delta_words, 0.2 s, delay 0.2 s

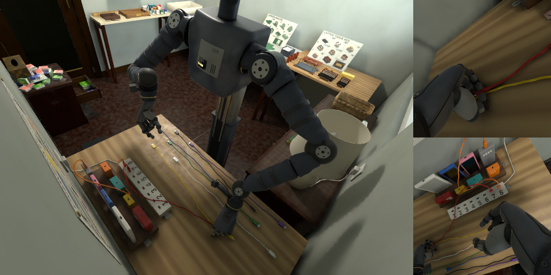R -141 595 570, 62 60 -51, -73 68 -8, 15, tips 15 26 124, 15 68 125, 7 44 75, -10 40 67, -22 39 60. L 149 859 292, 1 100 0, 49 0 87, 0, tips 17 -38 107, 18 -59 107, 6 -43 67, -10 -40 60, -21 -39 54. Base. Camera 856, 9 72 69, 99 -12 0

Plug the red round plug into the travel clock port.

R right 0 close 1t500501499i500500500m500499500r500500500l500499499 L left 11 up 45 away 10 ccw 2 tipleft 3t501494496i501505498m500499496r499499497l500499498 B500500500
